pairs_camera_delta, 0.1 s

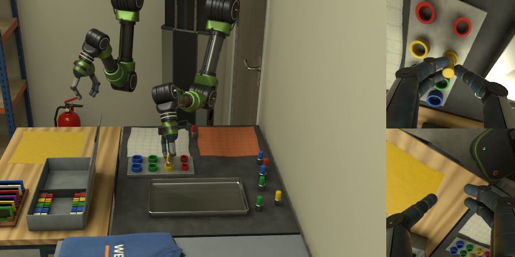R -446 -142 2147, -2 89 46, 78 -28 56, 40, tips 0 -29 145, 12 28 146, -12 28 146. L -87 103 1906, -3 86 51, 30 49 -82, 7, tips 0 12 144, 12 -11 146, -12 -12 146. Base. Camera 1868, 2 -89 -46

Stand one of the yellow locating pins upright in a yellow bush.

R: position x=+0 y=+0 z=+0 rotation rx=+0.0 ry=+0.0 rz=+0.0 grip=-1 thumb thumb_x=+0 thumb_y=+0 thumb_z=+0 index index_x=+0 index_y=+0 index_z=+0 middle middle_x=+0 middle_y=+0 middle_z=+0 | L: position x=+1 y=+6 z=+3 rotation rx=-0.1 ry=+0.0 rz=+0.0 grip=-7 thumb thumb_x=+0 thumb_y=-12 thumb_z=-6 index index_x=+0 index_y=+10 index_z=-4 middle middle_x=+0 middle_y=+12 middle_z=-5 | base forward=+0 left=+0 turn_left=+0.0
